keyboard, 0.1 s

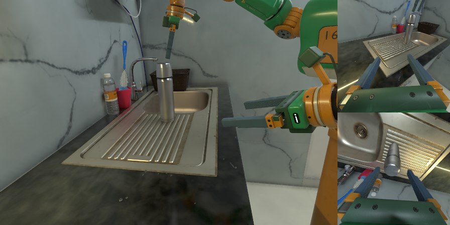R -7 63 837, -25 97 1, -1 1 -100, 80. L 144 166 413, -60 31 73, 73 -14 66, 80. Camera 342, -3 35 94, 100 7 0

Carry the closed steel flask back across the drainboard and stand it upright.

R> d15 r1 s6
